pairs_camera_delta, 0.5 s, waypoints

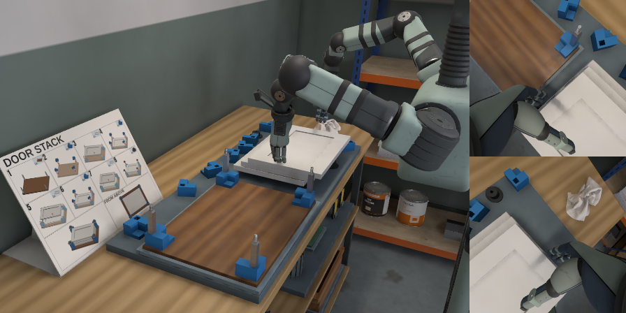R 296 -160 1725, -39 86 -33, 28 46 85, 81, tips 12 -10 103, 17 89 104, 4 90 105, -11 90 102. L 139 -38 1450, 24 30 92, 24 -94 25, 81, tips 13 10 103, 18 -89 104, 3 -89 105, -11 -90 102. Base. Camera 716, 3 -91 -41

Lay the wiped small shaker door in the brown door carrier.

R: position x=+2 y=-4 z=+10 rotation rx=-1.4 ry=+4.2 rz=+1.9 thumb thumb_x=+0 thumb_y=+1 thumb_z=+0 index index_x=+0 index_y=+0 index_z=+0 middle middle_x=+0 middle_y=+0 middle_z=+0 ring ring_x=+0 ring_y=-1 ring_z=+0 | L: position x=+0 y=+0 z=-1 rotation rx=-0.1 ry=+0.2 rz=+0.1 | base forward=+0 left=+0 turn_left=+0.0
